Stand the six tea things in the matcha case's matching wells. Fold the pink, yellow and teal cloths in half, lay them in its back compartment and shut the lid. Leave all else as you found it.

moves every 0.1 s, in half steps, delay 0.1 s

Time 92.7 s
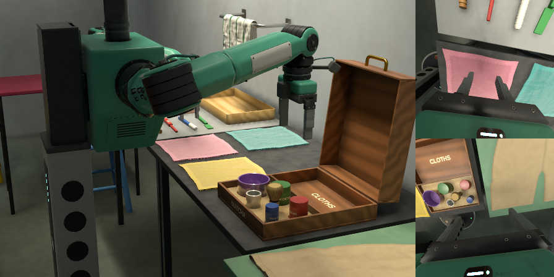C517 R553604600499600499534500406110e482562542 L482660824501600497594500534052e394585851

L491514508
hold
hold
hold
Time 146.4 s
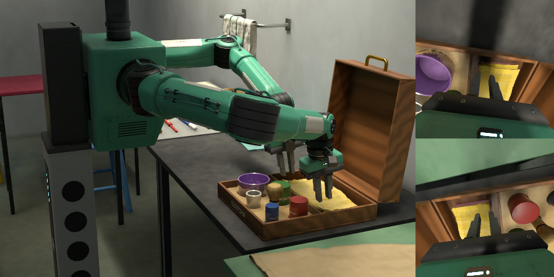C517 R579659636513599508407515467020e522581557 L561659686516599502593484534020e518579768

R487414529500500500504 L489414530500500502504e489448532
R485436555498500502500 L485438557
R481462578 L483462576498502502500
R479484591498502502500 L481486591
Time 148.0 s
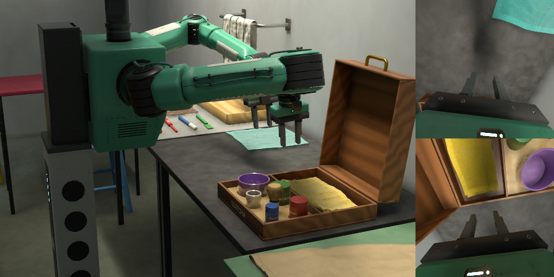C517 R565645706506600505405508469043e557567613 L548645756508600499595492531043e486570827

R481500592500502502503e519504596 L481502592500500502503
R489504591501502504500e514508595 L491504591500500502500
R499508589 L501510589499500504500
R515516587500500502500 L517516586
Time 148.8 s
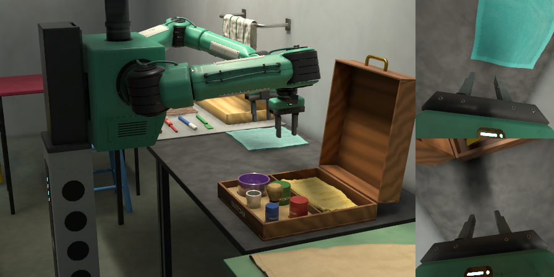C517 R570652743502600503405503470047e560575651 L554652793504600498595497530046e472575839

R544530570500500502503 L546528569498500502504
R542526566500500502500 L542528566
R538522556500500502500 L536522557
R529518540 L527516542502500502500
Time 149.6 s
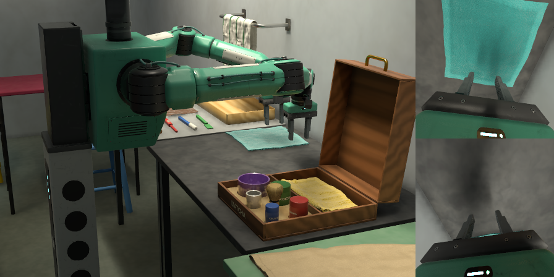C517 R582660762500600503405500470050e555585673 L565661812501600497595500530050e477582836

L500496498
hold
hold
R499500496 L499498496
R499500494 L499498494
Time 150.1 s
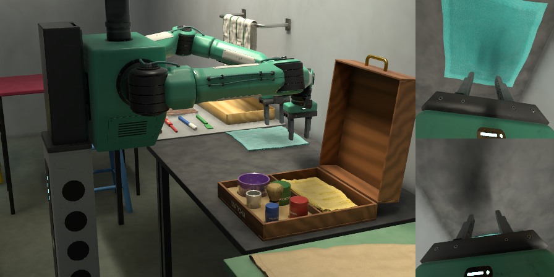C517 R582660762500600503405501470050e555585673 L565660812501600498595500530050e477582836

hold
hold
hold
B500501500
B500508500
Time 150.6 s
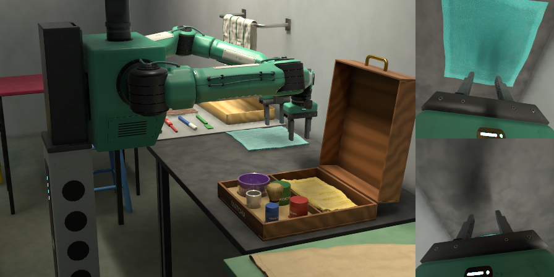C517 R582660761500600503405501470050e555585672 L565660811501600498595500530050e477582836

B500522500
B500538500
R495498507 B500550500
B500556500
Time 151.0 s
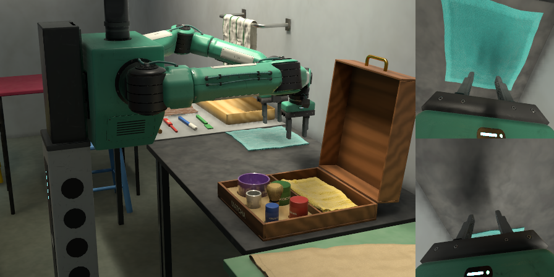C517 R579660771500600504405501470050e551585686 L562660821501600498595500530050e472582849

B500557500
B500553500
L501494492500500500500 B500545500
B500532500
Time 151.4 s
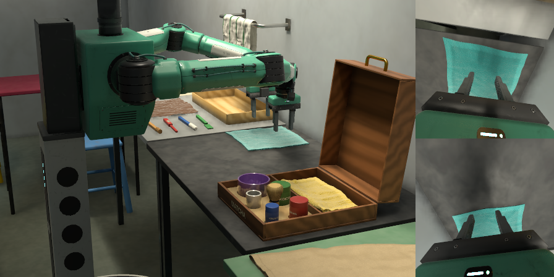C517 R570660794500600503405501470050e543585707 L554661844501600497595500530050e465582871

B500516501
hold
hold
hold
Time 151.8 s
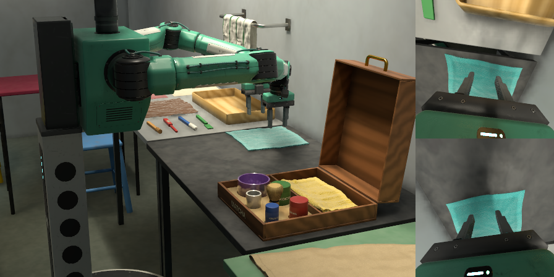C517 R569660799500600503405501470050e542585710 L552660849501600497595500530050e463582874

hold
hold
hold
hold
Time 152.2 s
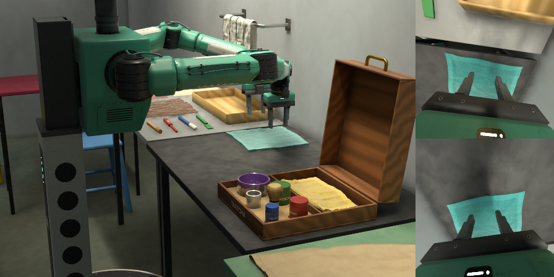C517 R568660800500600503405501470050e542585711 L551660850501600497595500530050e463582875

hold
hold
hold
R497508496 L498508498
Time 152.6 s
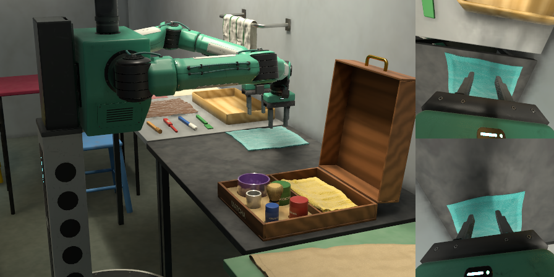C517 R568660800500600503405501470050e542585711 L551660850501600497595500530050e463582874

R499518496 L500518498
R501530494 L499530496
R501538494 L499536496
R501540494 L499540496
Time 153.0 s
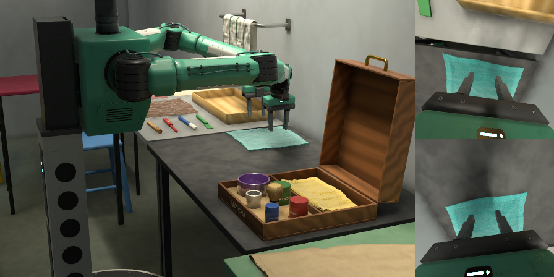C517 R569665799500600503405501470050e541588711 L551665850501600497595500530050e464585874

R501538496500500500500 L502540498
R499538494 L499538496
R499534494 L499532496
R499524496 L499522496
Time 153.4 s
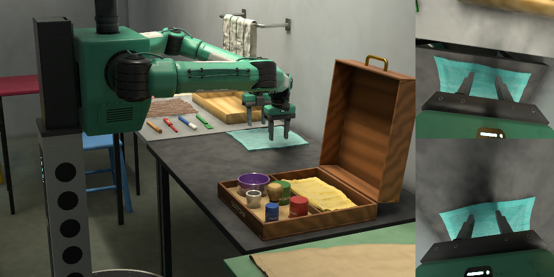C517 R569674798499600503405500470050e541593712 L552674850501600497595500530050e465589873

R499514496 L500516498
R499506496 L500506498
hold
hold
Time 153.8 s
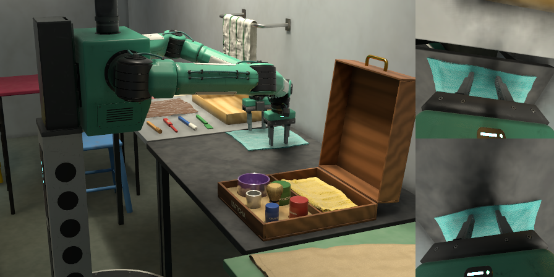C517 R569677798499600503405500470050e541595712 L552677849501600497595500530050e466590872

hold
R500498498 L498498498
R500502498 L498502498
R498504498 L498504498
R498504498 L500504498
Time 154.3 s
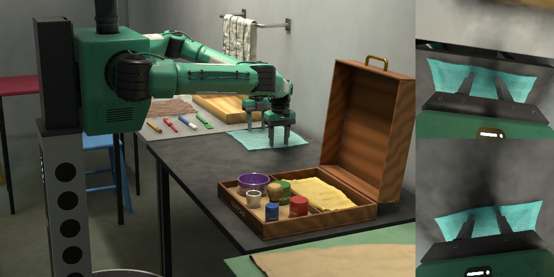C517 R569678798500600503405500470050e541595712 L552678849501600497595500530050e466591872

R498504498 L500504498
R497506496 L500504498
R499506496 L497504496
R499506496 L497504496
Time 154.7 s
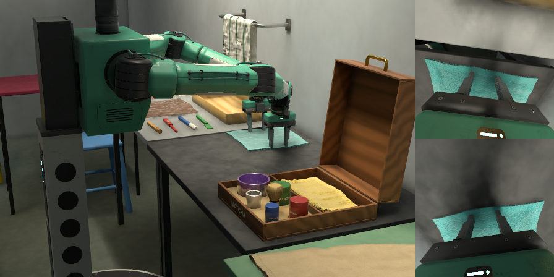C517 R569679798500600503405501470050e540596712 L552679849501600497595500530050e466591872

hold
L498504498
R498506498500500502492 L498506498500500500492
hold
hold
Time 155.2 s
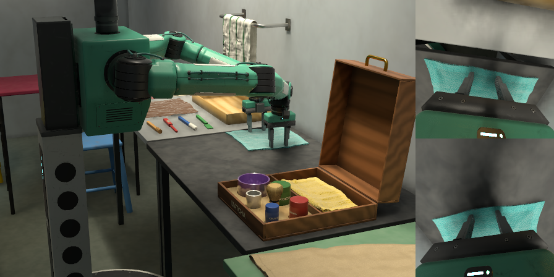C517 R569679798499600503405500470043e540596713 L552679849501600497595500530043e466592872

R499504496 L500504498
R499504496500500500492 L500504498500500500493
hold
hold
